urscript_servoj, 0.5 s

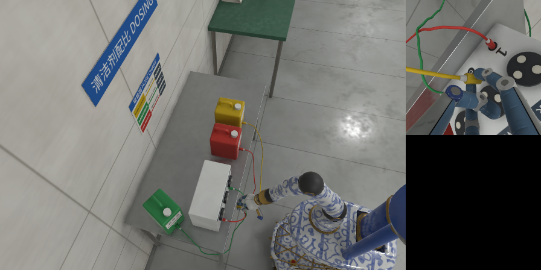R joints -14 25 -15 140 -30 -24 23, 504 40 935, 59 14 -79, 78 17 61, 22, tips 0 28 102, 14 2 149, -14 3 150. Torso joints 583. Base. Camera 437 564 2559, 21 -49 -85, -95 -29 -8
servoj([-0.2517, 0.4350, -0.2536, 2.4407, -0.5275, -0.4270, 0.3949])
rq_move(216)
set_thumb([0.000, 0.028, 0.102])
set_index([0.014, 0.002, 0.149])
set_middle([-0.014, 0.003, 0.150])
set_torso([0.583])
set_base([0.000, 0.000, 0.0000])

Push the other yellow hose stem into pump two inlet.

servoj([-0.3964, 0.6450, -0.2775, 2.2917, -0.2266, -0.3093, 0.4367])
rq_move(243)
set_index([-0.001, -0.001, 0.143])
set_middle([0.002, 0.001, 0.143])
